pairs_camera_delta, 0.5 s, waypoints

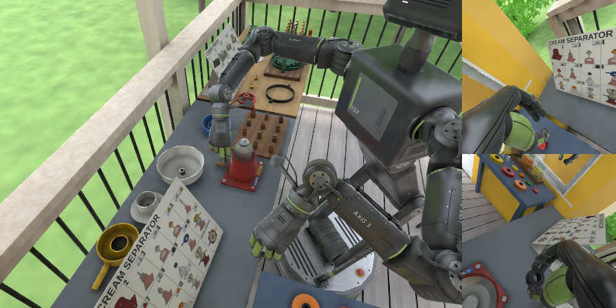R -21 2 1066, 1 70 71, -1 71 -70, 25, tips 15 26 124, 25 66 126, 6 67 125, -10 43 56, -22 42 51. L 82 220 677, -3 72 70, 79 -41 46, 17, tips 15 -31 124, 24 -63 125, 6 -63 125, -10 -40 66, -21 -39 60. Base. Camera 964, -1 -69 -72

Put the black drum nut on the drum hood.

R: position x=+53 y=-68 z=+5 rotation rx=-0.5 ry=-18.7 rz=-19.4 grip=-15 thumb thumb_x=+2 thumb_y=+19 thumb_z=-5 index index_x=-2 index_y=-12 index_z=-3 middle middle_x=+0 middle_y=-6 middle_z=-2 ring ring_x=+0 ring_y=-1 ring_z=+0 little little_x=+1 little_y=-1 little_z=+1 | L: position x=+0 y=+0 z=+0 thumb thumb_x=+0 thumb_y=+0 thumb_z=+1 index index_x=+0 index_y=+1 index_z=+0 middle middle_x=+0 middle_y=+0 middle_z=+0 ring ring_x=+0 ring_y=+0 ring_z=+0 little little_x=+0 little_y=+0 little_z=+0 | base forward=+0 left=+0 turn_left=+0.0
